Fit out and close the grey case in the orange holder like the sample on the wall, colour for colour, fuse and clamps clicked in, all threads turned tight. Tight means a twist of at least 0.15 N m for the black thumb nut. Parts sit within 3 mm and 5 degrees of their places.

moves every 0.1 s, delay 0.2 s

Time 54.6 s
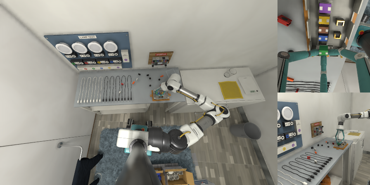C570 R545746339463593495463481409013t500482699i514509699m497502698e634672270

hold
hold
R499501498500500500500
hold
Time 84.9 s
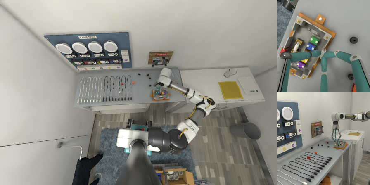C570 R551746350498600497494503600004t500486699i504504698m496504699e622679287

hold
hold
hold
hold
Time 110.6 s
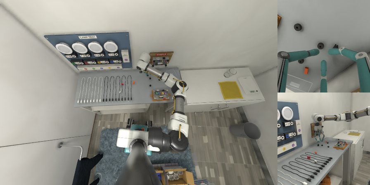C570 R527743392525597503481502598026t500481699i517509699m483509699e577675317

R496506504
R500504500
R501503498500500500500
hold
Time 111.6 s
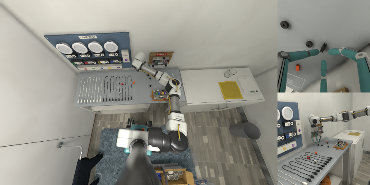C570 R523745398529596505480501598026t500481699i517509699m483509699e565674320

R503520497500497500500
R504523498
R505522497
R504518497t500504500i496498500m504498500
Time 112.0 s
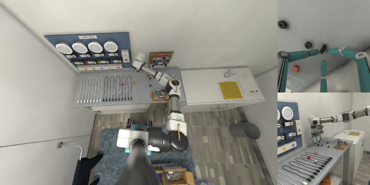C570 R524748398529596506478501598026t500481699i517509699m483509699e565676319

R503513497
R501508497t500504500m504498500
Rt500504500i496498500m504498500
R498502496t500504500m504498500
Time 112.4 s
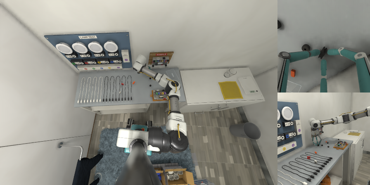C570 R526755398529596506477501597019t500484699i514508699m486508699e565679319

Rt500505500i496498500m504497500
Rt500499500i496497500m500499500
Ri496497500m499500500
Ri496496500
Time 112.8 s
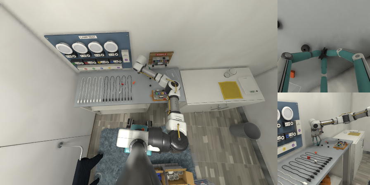C570 R526755399529595506477501597013t500487700i511507700m490507700e565679319

Ri499499500
Rt500506498i496497498m506496498
Rt500510497i491494496m511493496
Rt500511497i489493495m513492495
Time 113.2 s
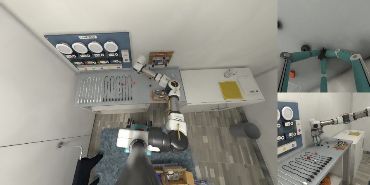C570 R526756398529595506477501597012t500485700i508505700m489507700e565679318

R497499496t500511496i490492495m508494496
R497496495i493492496m506494497
R495490495i493491496e477492505
R494482493499497500500t500510497i494491496m505493497
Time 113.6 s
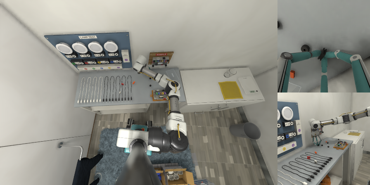C570 R526756398529595506478501597005t500487699i504505698m495505698e565679318

R494474488497492501500
R495468480495484503500
R500468471493473505500i495490497
R506471462491463506500
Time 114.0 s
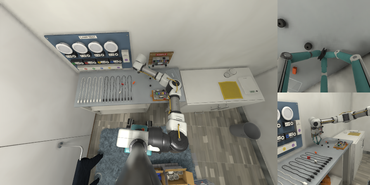C570 R525750397529596506473502596005t500487699i504505698m494504698e567676319

R514480455489455507500e541492490
R520487452488450508500m504493498e546494485
R523494450489446508500e549497480
R524498449491445509500e548500477
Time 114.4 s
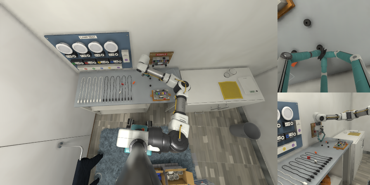C570 R526741385519598507436507576005t500486699i505504698m495504698e581673316

R524500448493444509500e547501473
R524500448495444509500i496490497m503493498
R524500448497444509500
R524501448498443509500
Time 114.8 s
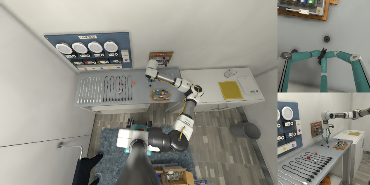C570 R533740369506600505403504523005t500486699i504504698m494504698e601671307

R524501449500443509500
R524501449502443509500
R524501449505444510500
R523501449507444510500m502492498
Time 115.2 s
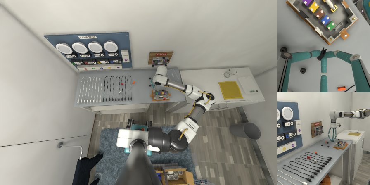C570 R540740353492600503409494460005t500486699i505504698m494504698e618671293

R523501449509445510500e532494452
R522502450510446510500
R521504455510451509500
R518507461510458508500
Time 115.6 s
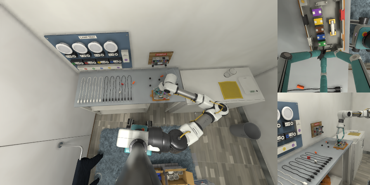C570 R546740336479598503451492413005t500486699i504504698m494503698e632670275

R513511472508469506500
R508514481505479504500
R503513489503489502500
R501510494
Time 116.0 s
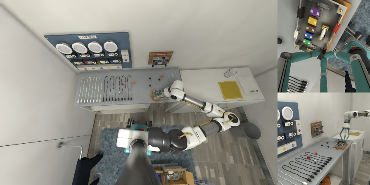C570 R551742325469595501494499400005t500486699i504503698m494503698e640667257

R500505497501498500500
hold
hold
hold
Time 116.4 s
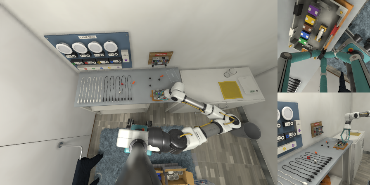C570 R552744323468595501501501400005t500486699i504504698m494503698e641667254

R499501499
R500501499501498500500
R501501499502497500500
R502503498503496500500
R502504498504496500500t500513495i497491497
R501506498503496500500
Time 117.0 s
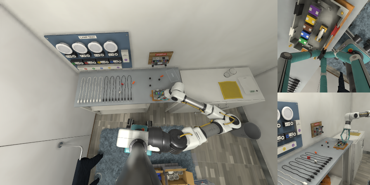C570 R552745323468595501503502400005t500486699i504504698m494503698e641667254

R500507499
R500508499
R499508499
R499508499
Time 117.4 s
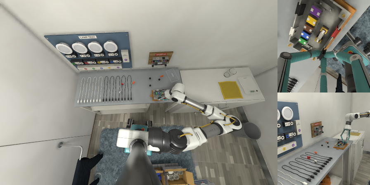C570 R553746323468595503508505400005t500486699i504504698m494503698e642667252

R499508499
R499509499
R500509498
R500508498
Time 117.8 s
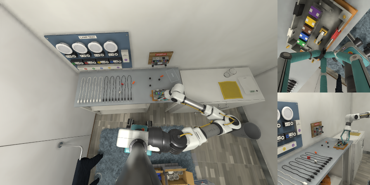C570 R553748323468595502508505400005t500486699i504504698m494503698e642668252

R500507499
hold
hold
hold
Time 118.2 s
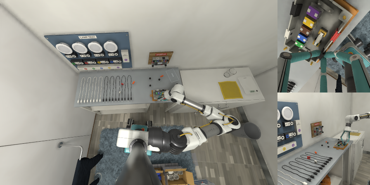C570 R553751323468595503508505400005t500486699i504504698m493503698e642669252

Rt500512496i497492498m502493498
R499502498t500506498i499496499m501497499
Rt500499500i501500500m500500501
Ri501500500m499500500
Rt500499500i502501500m498501500
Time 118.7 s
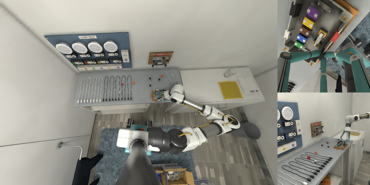C570 R553751323468595503508505400006t500486699i504504698m493504698e642669252

R500499499t500499500i502501500
R499496499t500501500i501500500m499500500
R497488501499502500500t500495500i507503500m493503500
R493481503498505499500t500489500i515507501m487507501
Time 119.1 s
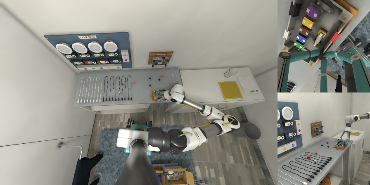C570 R553751323468595502508505400010t500483699i506505698m492505699e642670252

R485477510496513498500t500483500i519510501m483510501
R474478517493522497500t500489500i515508501e481505551
R461483527489535495500t500496500
R450490536486545494500t500501500
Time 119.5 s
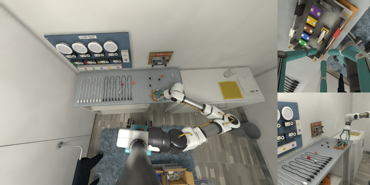C570 R551746325468595502502503400036t500472699i519512699m480511699e641669255

R442495541485552493500m499501500
R438498543486556493500
R436499543487559492500e430512583
R435500544488560492500e424508577
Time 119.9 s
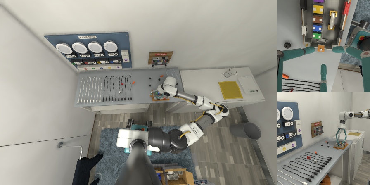C570 R537742335475597501459491409050t500468699i527516700m473515700e631672276

R435500544490560492500
R435500545492560492500
R436500544493560492500
R438500542495559492500
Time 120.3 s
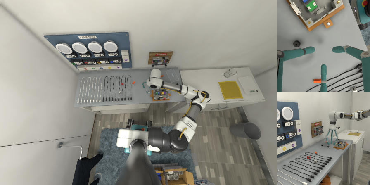C570 R518741350485599500411487457050t500468699i527516700m473516700e609675300

R443503538497555493500
R451506532498548493500
R464510523499536495500
R477513515500524497500
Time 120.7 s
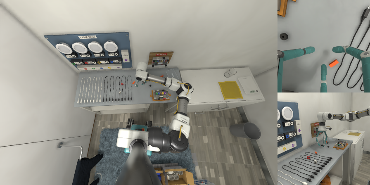C570 R498742364495600499403495522050t500468699i527516700m473516700e583676315

R489512508501513499500
R496509502
hold
hold
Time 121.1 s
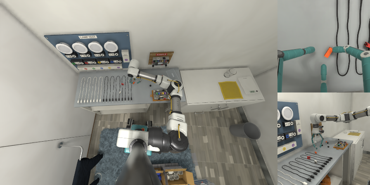C570 R489745371500600499415500553050t500468699i527516700m473516700e569677318

hold
R501501498
hold
hold
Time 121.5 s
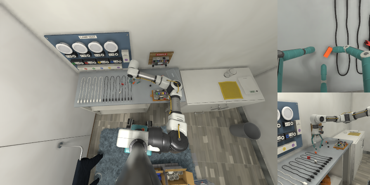C570 R489746371499600500416500554050t500468699i527516700m473516700e569678318

R500505498
R500510498
R500518498e486505501
R500523499
R500524499
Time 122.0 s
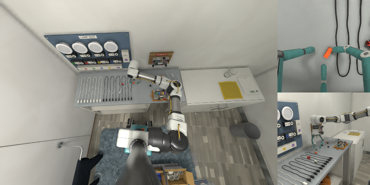C570 R489748371499600500416500554050t500468699i527516700m473516700e569678318

R500522499t500502500i498498500m503498500
R501516498t500505500i496497500m505497500
R501511498
R501506498t500505500i496498500m505497500
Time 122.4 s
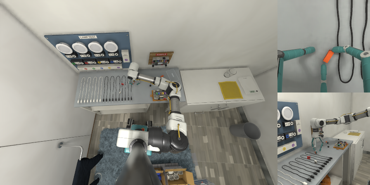C570 R489756372499600500416500554047t500469699i526515700m474515700e568681318

Rt500505500i499500500m501500500
hold
R501501498500500499500t500505500
Rt500504500
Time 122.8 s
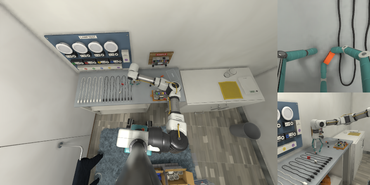C570 R489758372499600500416499554039t500476699i524513700m477513700e568682317

Rt500504500i499500500
Rt500504500
Rt500504500
Rt500504500
Rt500504500
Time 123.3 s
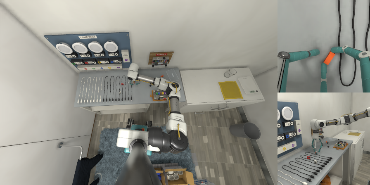C570 R489758371500600500416500554035t500482699i524514700m477513700e567682317

Rt500504500
Rt500504500
Rt500504500
Rt500504500
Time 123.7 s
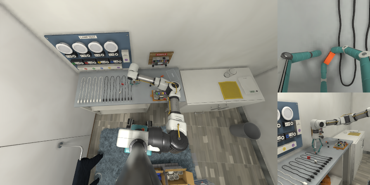C570 R489758371500600500416500554032t500488699i524514700m477513700e567682317

Rt500504500
Rt500504500
Rt500504500
R500499498t500501499i496498499m504498499
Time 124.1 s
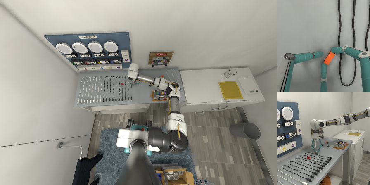C570 R489758371500600500416500554028t500493699i524514700m477513700e567682317

R500498498t500503498i492496498m508495498
R500492497
R502485496500499498500t500503499i492496498m508496498
R506479493500496494500m508498498
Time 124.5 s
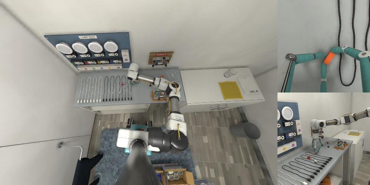C570 R489757371500600500416500554024t500496698i523512699m478512699e567682317

R510477487500492487500
R516481480499487479500
R522487474498482471500e464470511
R528495469496479464500e454455513
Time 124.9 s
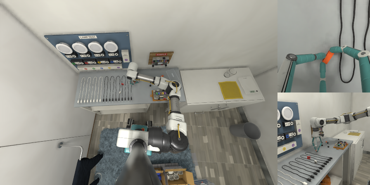C570 R490752370506600500414505551021t500499697i523510699m478509699e566679319

R531499466493478460500e444445511
R534503465491479458500e432449507
R536504466488480458500e429463500
R535506468487483461500e435488496
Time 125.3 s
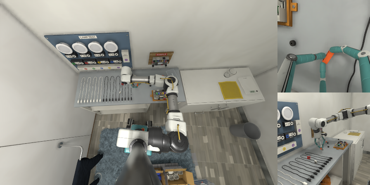C570 R500749361541591502413538531021t500499697i523510699m478509699e556665322

R532508471487486465500e447510493
R525513477489490473500
R517516483492494481500
R510515489495497489500
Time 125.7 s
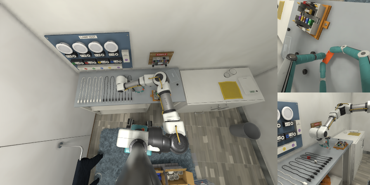C570 R515748351576564504436576506021t500499697i523510699m478509699e538655322

R506511493
R503507496
hold
hold
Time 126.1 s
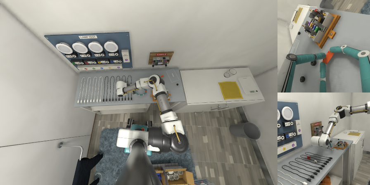C570 R520752347586550504450586497021t500499697i523510699m478509699e531661321

hold
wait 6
R501503498
R501504498
R501505497
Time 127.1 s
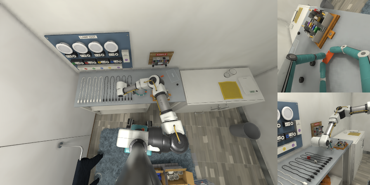C570 R520752347586550505450586497021t500499697i523510699m478509699e531662321

R500505497
R500505497
R500505498
R500503498
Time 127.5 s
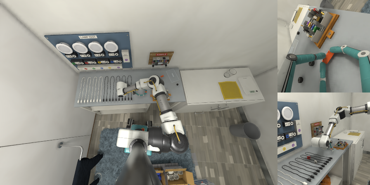C570 R520754347586550504450586497021t500499697i523510699m478509699e531663321

R499502498
R498501498
R498501498
R498501498
